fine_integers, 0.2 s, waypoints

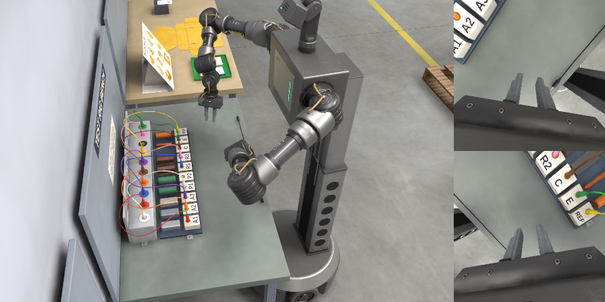R 374 -311 179, 10 15 -98, 87 -49 1, 26. L 343 130 143, 9 -23 -97, -93 -36 0, 26. Base. Camera 655 1317 1494, -16 -71 -68, -97 23 -2
37373,-31100,17924,-26273,-15475,-2473,2616,34279,13049,14263,24628,-16829,3156,2615,0,0,0

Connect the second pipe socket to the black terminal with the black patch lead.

24164,-43291,13028,-25401,-20976,3283,2616,25232,11713,10818,23426,-22199,-1498,2615,-2,0,-2
